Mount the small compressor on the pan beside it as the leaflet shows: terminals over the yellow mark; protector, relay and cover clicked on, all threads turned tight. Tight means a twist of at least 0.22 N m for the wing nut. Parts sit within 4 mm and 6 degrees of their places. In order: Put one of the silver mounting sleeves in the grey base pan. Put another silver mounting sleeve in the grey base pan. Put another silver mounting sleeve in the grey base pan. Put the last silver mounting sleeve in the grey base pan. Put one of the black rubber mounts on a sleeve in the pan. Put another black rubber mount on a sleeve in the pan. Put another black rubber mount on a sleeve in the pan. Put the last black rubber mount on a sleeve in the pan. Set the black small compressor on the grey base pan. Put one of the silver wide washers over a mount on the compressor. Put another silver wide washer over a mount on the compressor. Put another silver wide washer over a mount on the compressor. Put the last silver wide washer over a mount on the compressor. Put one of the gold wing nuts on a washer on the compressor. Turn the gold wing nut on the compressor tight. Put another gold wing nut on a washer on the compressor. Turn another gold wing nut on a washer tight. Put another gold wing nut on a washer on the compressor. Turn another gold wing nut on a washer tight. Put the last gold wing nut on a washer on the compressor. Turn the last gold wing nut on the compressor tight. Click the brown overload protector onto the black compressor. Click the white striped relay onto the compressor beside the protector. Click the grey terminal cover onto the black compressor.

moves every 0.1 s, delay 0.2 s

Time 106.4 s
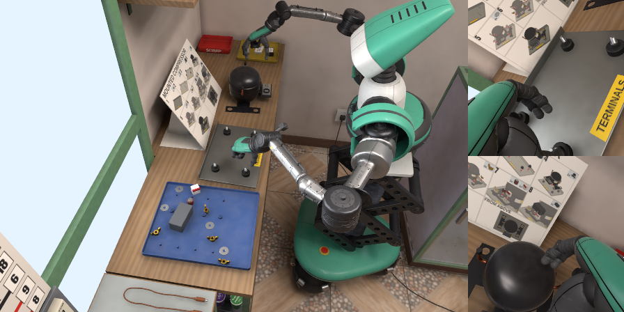C547 R527711595502599484402505521073t515502624i524588625m506592625r490540566l479539560e629685619 L515746473499600503571503430049t515485624i523421626m506421625r490460566l479461560e570692380

Rt499500500i500499500m501500500 L498474550503488496500
R501499499500500501500t500510499i500495499m500496499r500500499l500500499 L498475550503488496500
Rt500501500i500499500m500499500r501500500l501500500 L497477551504489496500
R500500500t501506500i500496500m500496500r500501500 L497479551504489496500
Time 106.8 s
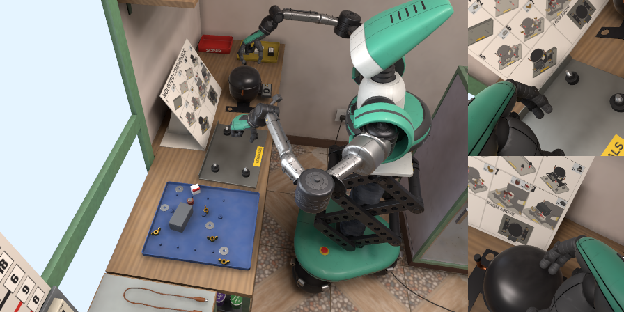C547 R521717596503596473402508518054t515512624i524581625m506581625r490540566l479539560e627686619 L514735492505600507582500442050t515485624i523420626m506420625r490459566l478461559e555690394

Rt500498500i500501500m500501500r500500501 L497480551504489496500e478490549
Ri500501500 L498480552504488497500e482488550
Rm500501500 L498482552504488497500e486490551
L498482552505488497500e490491552
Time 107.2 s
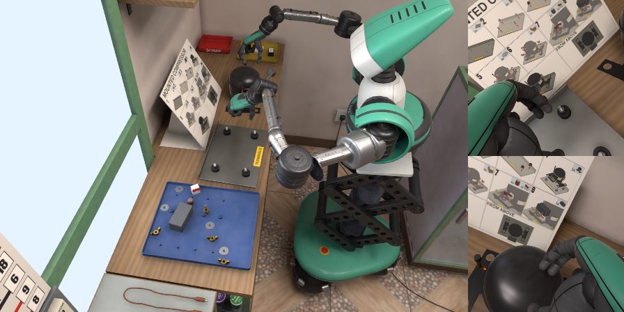C547 R521717596502596473402507518046t515517624i524577625m506578625r490540566l479539560e627686619 L512725516510599514590497458050t515486624i523420626m506420625r490459566l478461559e544688414

L498484548504489497500
L498486543504490498500
L499490531503493499500
hold
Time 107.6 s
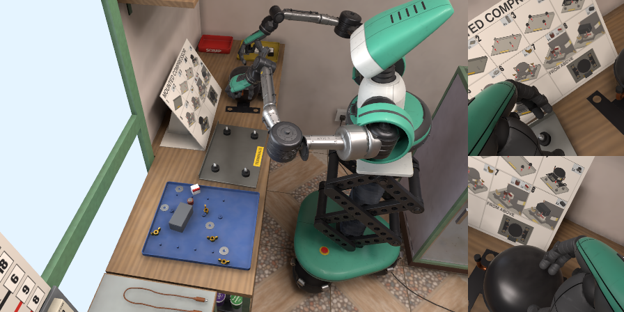C547 R522717596502596473402507518050t515515624i524579625m506579625r490540566l479539560e627686619 L512718536512597521596494473050t515486624i523420626m506420625r490459566l478461559e539684435

L500498503
hold
hold
B500499500
